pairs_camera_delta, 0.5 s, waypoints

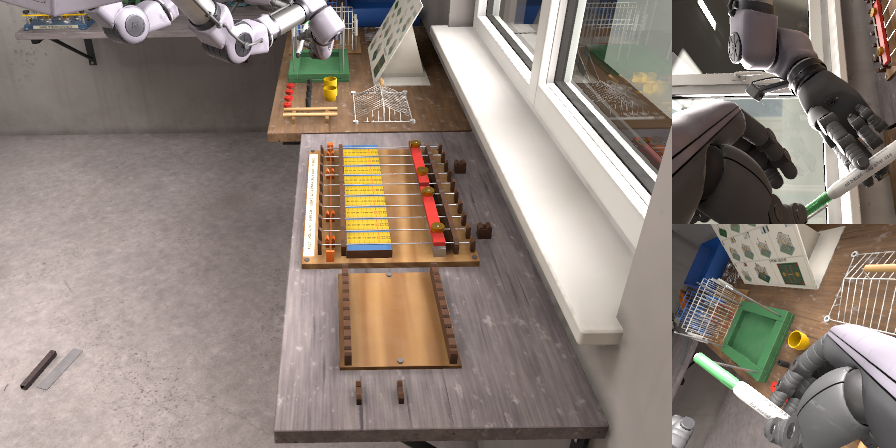R -93 -532 1829, -73 -15 67, 65 17 74, 8, tips 15 36 124, 22 59 125, 5 59 125, -12 43 55, -28 40 51. L -125 -608 1809, 81 20 55, -54 -10 84, 22, tips 15 -28 125, 22 -65 126, 5 -65 125, -11 -40 67, -27 -37 59. Base. Camera 743, -1 -85 -53

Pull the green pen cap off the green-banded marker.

R: position x=+0 y=+0 z=+0 grip=-8 thumb thumb_x=+2 thumb_y=+17 thumb_z=-6 index index_x=-1 index_y=-9 index_z=-3 middle middle_x=+0 middle_y=-8 middle_z=-3 ring ring_x=+0 ring_y=+0 ring_z=+0 little little_x=+0 little_y=+0 little_z=+0 | L: position x=+27 y=+4 z=+23 rotation rx=-3.7 ry=-0.8 rz=+0.6 grip=-1 thumb thumb_x=+0 thumb_y=+0 thumb_z=+0 index index_x=+0 index_y=+0 index_z=+0 middle middle_x=+0 middle_y=+1 middle_z=+0 ring ring_x=+0 ring_y=+0 ring_z=+0 little little_x=+0 little_y=+0 little_z=+0 | base forward=+0 left=+0 turn_left=+0.0
